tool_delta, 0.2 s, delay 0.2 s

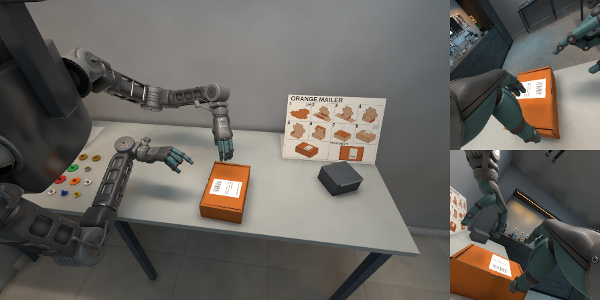R -167 591 589, 73 67 -16, 62 -74 -27, 57, tips 15 -3 124, 15 96 126, 6 43 74, -10 40 66. L -35 587 672, -6 100 -2, -27 1 96, 84, tips 15 3 125, 21 -95 125, 4 -96 126, -12 -96 121. Base. Camera 1607, -2 66 75, 100 2 0

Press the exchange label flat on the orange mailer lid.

R500500500500500500499t500500500i500500500m500500499r500500500 L483541482501500485499t500500500i500500500m500500500r500500500
